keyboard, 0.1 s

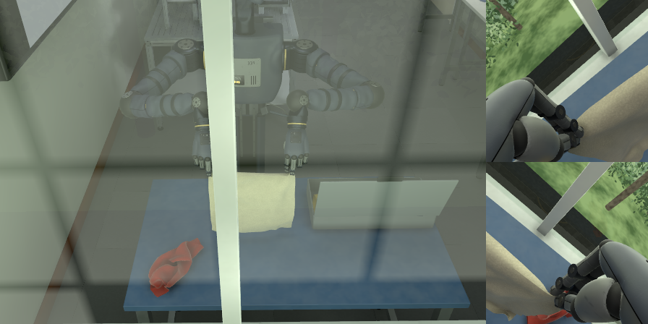R -115 972 1234, 0 100 0, 8 0 -100, 0, tips 15 42 125, 26 48 125, 5 48 125, -10 43 56, -22 42 51. L 135 971 1237, 0 100 0, 9 0 100, 0, tips 16 -41 125, 25 -45 124, 6 -51 126, -10 -43 56, -22 -42 51. Base. Camera 1272, -1 60 80, 100 2 0

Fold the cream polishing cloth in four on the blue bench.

R> r2 s1 L> r2 s1
